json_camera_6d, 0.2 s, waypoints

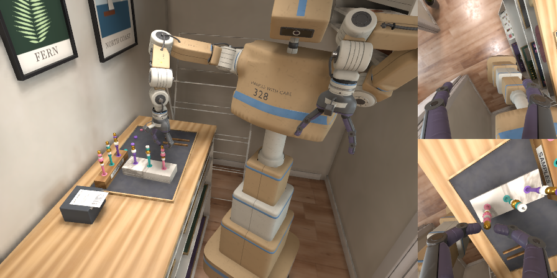R -199 34 1107, -4 84 54, -76 -37 53, 19, tips 0 -18 130, 0 18 131. L 326 3 731, -4 84 55, -82 -34 46, 126, tips 0 75 146, 0 -74 147. Base. Camera 806, 4 -84 -54
{"right": {"position": [-0.199, 0.034, 1.107], "rotation": [-0.646, 0.393, -0.654, -0.762, -0.374, 0.528], "gripper": 0.019, "thumb": [0.000, -0.018, 0.130], "index": [0.000, 0.018, 0.131]}, "left": {"position": [0.326, 0.003, 0.731], "rotation": [-0.570, 0.431, -0.699, -0.821, -0.336, 0.463], "gripper": 0.126, "thumb": [0.000, 0.075, 0.146], "index": [0.000, -0.074, 0.147]}, "base": [0.000, 0.000, 0.000]}

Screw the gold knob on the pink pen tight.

{"right": {"position": [-0.199, 0.034, 1.106], "rotation": [-0.247, 0.519, -0.819, -0.968, -0.162, 0.189], "gripper": 0.019, "thumb": [0.000, -0.018, 0.130], "index": [0.000, 0.019, 0.131]}, "left": {"position": [0.326, 0.003, 0.731], "rotation": [-0.571, 0.432, -0.699, -0.821, -0.336, 0.462], "gripper": 0.126, "thumb": [0.000, 0.075, 0.146], "index": [0.000, -0.074, 0.147]}, "base": [0.000, 0.000, 0.000]}
